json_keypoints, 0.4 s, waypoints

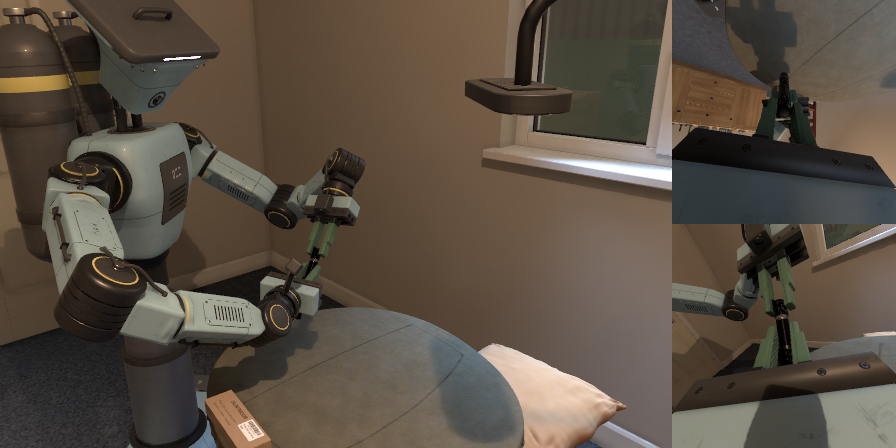R 416 -98 155, 22 97 7, 97 -21 -12, 17. L 428 -61 187, -24 -66 -72, 91 -41 7, 20. Camera 609 -1131 610, -12 94 -32, 99 12 -3
{"right": {"points": [390.0, -214.6, 147.1, 398.2, -93.9, 157.7, 434.4, -101.7, 153.1]}, "left": {"points": [456.7, 18.0, 272.5, 446.6, -69.2, 188.1, 409.9, -52.7, 185.1]}}

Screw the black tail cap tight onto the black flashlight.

{"right": {"points": [389.0, -213.9, 148.3, 406.6, -95.1, 157.5, 426.2, -99.6, 155.0]}, "left": {"points": [456.4, 17.9, 272.9, 432.6, -74.9, 198.3, 424.3, -47.4, 175.7]}}
